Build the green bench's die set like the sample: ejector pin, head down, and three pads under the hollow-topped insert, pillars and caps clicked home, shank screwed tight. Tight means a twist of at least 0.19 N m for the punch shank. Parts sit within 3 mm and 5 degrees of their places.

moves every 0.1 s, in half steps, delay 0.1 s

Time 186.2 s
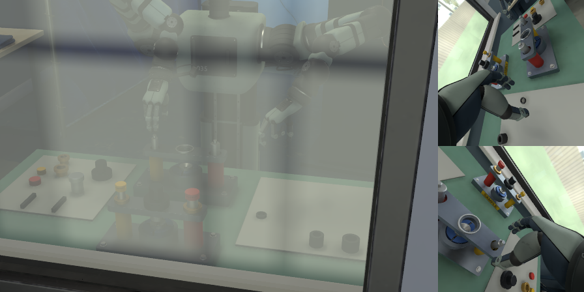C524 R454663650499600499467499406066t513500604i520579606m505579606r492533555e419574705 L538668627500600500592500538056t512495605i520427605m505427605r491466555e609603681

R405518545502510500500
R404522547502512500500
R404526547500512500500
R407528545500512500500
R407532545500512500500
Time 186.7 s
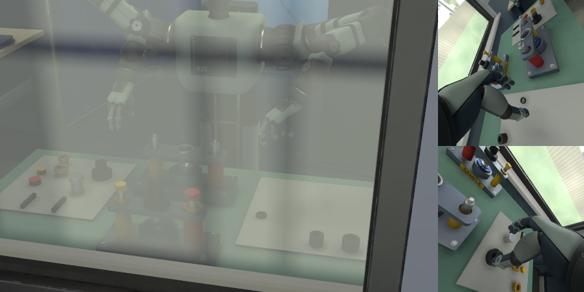C524 R428669661500600500458500409066t513500604i520579606m505579606r492533555e397582720 L538668626500600500592500539056t512495605i520427605m505427605r491466555e609603681

R407534545500512500500e421570569
R409536543500512500500e424584578
R409538543500510502500
R409540543500510502500
R411542544500510500500
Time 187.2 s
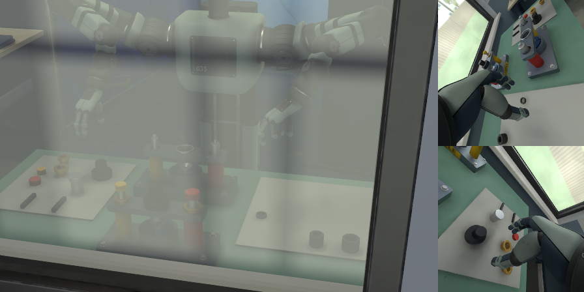C524 R406678671500600500449500414066t513500604i520579606m505579606r492533555e381600737 L538668626500600500592500538056t512495605i520427605m505427605r491466555e609603681

R422544539500508500500
R432544535e501670575
R445540530500504502500e518632557
R454534528502504502500e522582546
R473526516e516542529
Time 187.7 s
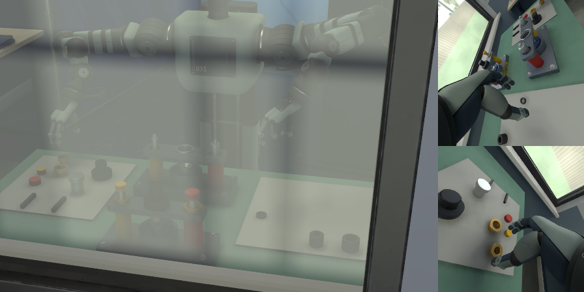C524 R385691681501600500444500417066t513500604i520579606m505579606r492533555e378644763 L538668627500600500592500539056t512495605i520427605m505427605r491466555e609603681

R487520508e508516517
R495512503e501498510
R500506502
hold
hold
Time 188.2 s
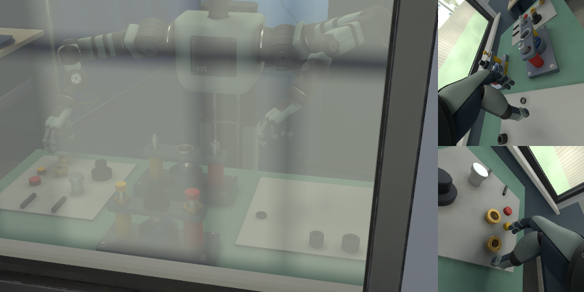C524 R382695683500600500444500417066t513500604i520579606m505579606r492533555e379646766 L538668626500600500592500539056t512495605i520427605m505427605r491466555e609603681

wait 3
R502500500
R504500501
R502498500
hold
hold
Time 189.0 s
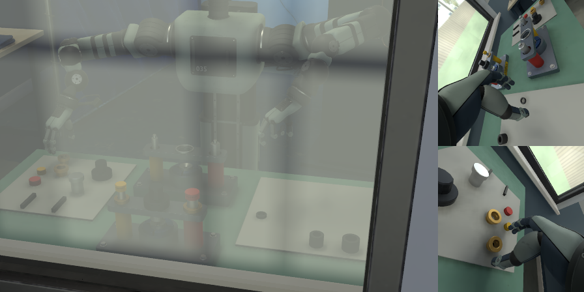C524 R382695682500600500444500417066t513500604i520579606m505579606r492533555e379646765 L538668626500600500592500539056t512495605i520427605m505427605r491466555e609603681

R502510500t500503500m500499500e497492504
R504522501498500500500t500506500i500496500m500495500e501490506
R504528501t500506500
R502526500t500506500i500496500m500495500
R502520502t500505500i500496500m500495500
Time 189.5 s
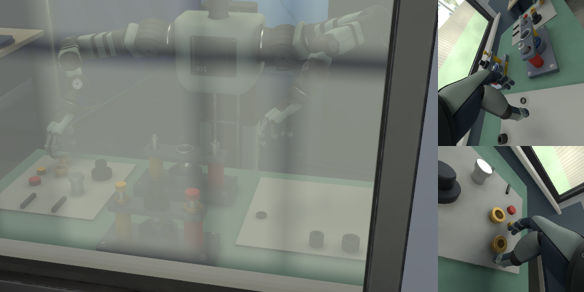C524 R383700682500600499444500417056t513506604i520575606m505574606r492533555e379645767 L538668627500600500592500539056t512495605i520427605m505427605r491466555e609603681

R502516502t500505500i500496500m500495500
R502510502t500505500i500496500m500495500
R502506502t500505500i500496500m500495500
Rt500504500i500496500m500495500
Rt500504500i500496500m500494500
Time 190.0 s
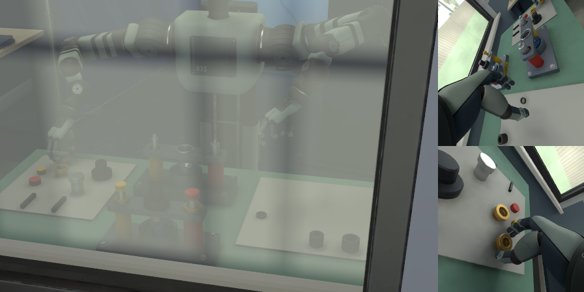C524 R383703682500600499444500417043t513513604i520569606m505567606r492533555e380646768 L538668626500600500592500539056t512495605i520427605m505427605r491466555e609603681

Rt500503500i500495500m500494500
Rt500504500i500495500m500494500
Ri500495500m500494500
Rt500499500i500494500m500499499
Ri500494500m500500499
